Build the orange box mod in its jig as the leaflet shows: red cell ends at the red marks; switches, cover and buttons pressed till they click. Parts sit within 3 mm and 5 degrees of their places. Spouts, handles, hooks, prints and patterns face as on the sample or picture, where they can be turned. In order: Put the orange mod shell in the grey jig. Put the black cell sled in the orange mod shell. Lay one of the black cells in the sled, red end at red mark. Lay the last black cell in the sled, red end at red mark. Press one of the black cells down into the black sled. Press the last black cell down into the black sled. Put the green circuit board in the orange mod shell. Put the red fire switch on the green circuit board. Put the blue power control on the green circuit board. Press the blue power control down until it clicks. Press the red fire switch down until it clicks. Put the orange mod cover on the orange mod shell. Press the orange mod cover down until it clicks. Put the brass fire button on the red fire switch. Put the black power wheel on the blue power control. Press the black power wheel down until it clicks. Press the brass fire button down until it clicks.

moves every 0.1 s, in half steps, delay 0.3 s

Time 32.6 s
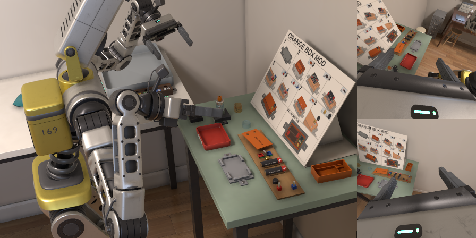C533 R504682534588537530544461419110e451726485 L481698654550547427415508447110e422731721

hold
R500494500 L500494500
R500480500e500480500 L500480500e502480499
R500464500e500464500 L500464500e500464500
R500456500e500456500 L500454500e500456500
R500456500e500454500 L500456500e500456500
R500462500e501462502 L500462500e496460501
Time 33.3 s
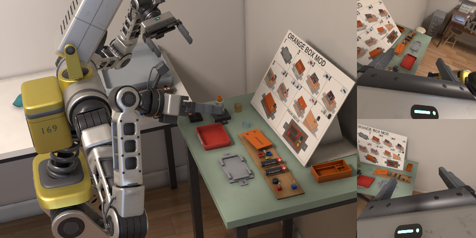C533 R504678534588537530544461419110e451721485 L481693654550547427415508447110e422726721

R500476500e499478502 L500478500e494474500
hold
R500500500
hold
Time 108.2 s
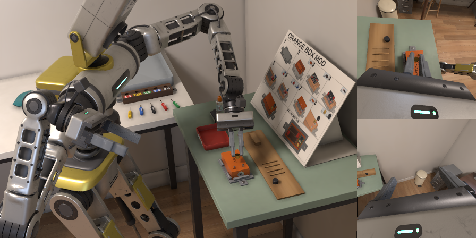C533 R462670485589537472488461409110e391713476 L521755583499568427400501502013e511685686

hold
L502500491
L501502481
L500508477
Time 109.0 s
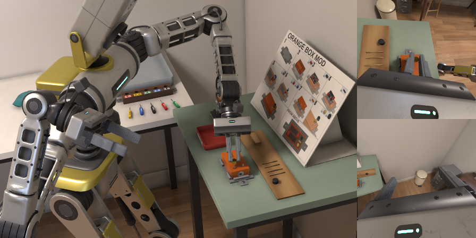C533 R462669485589537472488461409110e391713476 L520757578499568427400500502013e514685681

Le500504500
hold
hold
L501502502502500499510
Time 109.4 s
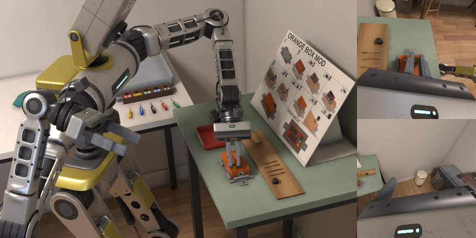C533 R462669485589537473488461409110e391714477 L520759577499568427400500502013e514687681

L501502502502500499507
L500500500500500500500
hold
hold
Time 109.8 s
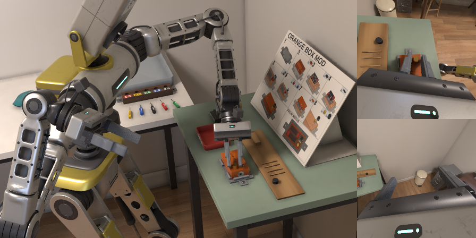C533 R462669485589537473488461409110e391713477 L520760578499569427400501502020e514687681

hold
L504486499
L511472495
L537474485
L565486473498500501518
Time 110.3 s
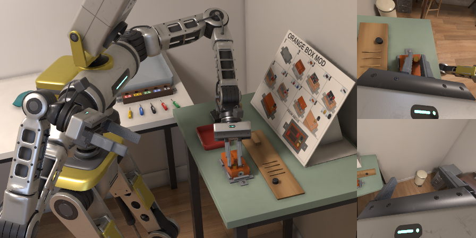C533 R462669485589537473488461409110e391713477 L521758577499568427400500501020e514687681

L580498467
L584504466498500501500
L577510470
L566514475498500499500
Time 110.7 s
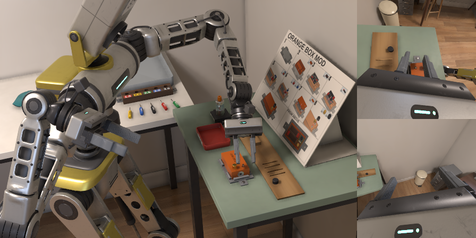C533 R462669485589537472488461409110e391713477 L533755572499568427400500501038e516690677

L549514482
L530512487
L513506494
hold
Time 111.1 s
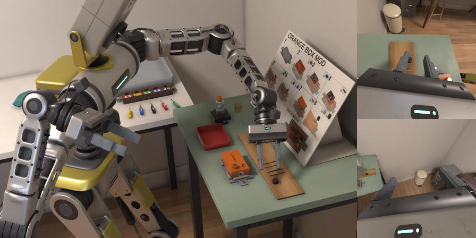C533 R462669485589537472488461409110e391713477 L548758567498567426400500502038e518699669

hold
L500522500500498500488
L502542499
L500538500
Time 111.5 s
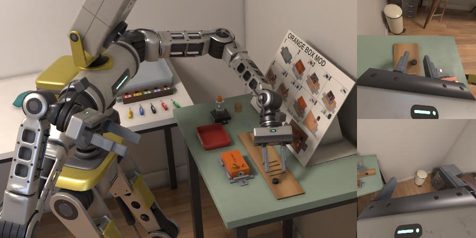C533 R462669485589537473488461409110e391713477 L549758566499567426400500502038e518700668

L500522500
L500510500
hold
hold
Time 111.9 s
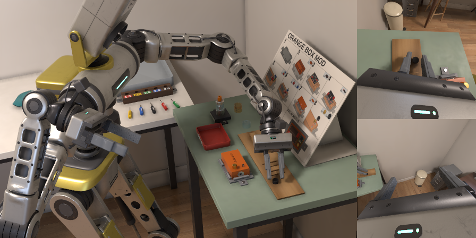C533 R462669485589537473488461409110e391713477 L549766566499567426400500501026e517704666

L500500500500500500474
hold
hold
hold
hold
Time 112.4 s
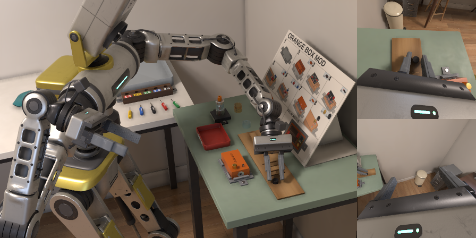C533 R462669485589537473488461409110e391713477 L549766566499567426400500501017e517704666

hold
L499486502500502500500
L493470506500506500500
L478460519500516500500
L460458534500524500500
L443462549500528500500
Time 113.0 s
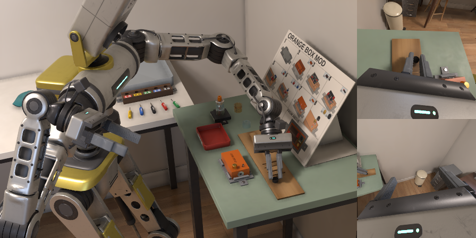C533 R462669485589537473488461409110e391713477 L549763567498567426400500503017e517703668

L435468556500530500500
L438480553501528502500
L449490546501524502500
L464500533501516502500e489492526
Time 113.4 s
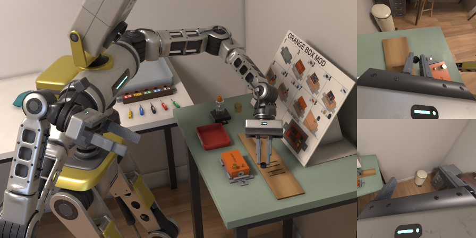C533 R462669485589537473488461409110e391713477 L537755577484567428403501523017e514700678

L476506519e492496517
L488504510500502500500e496500507
L497502503
hold
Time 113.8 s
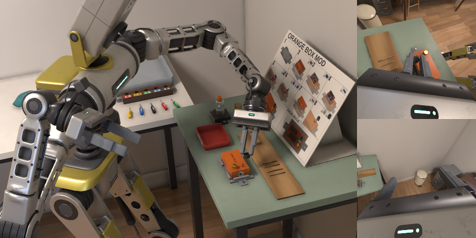C533 R462669485589537473488461409110e391713477 L529754584474567430406500534017e511699685

hold
L497502488
L492504477
L491510476
L494514479
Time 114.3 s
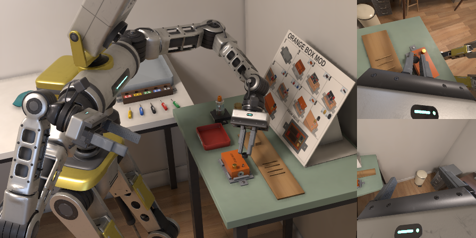C533 R462669485589537473488461409110e391713477 L528754584474567430406500535017e511699684

L497520488
L499520496
L500512500
hold
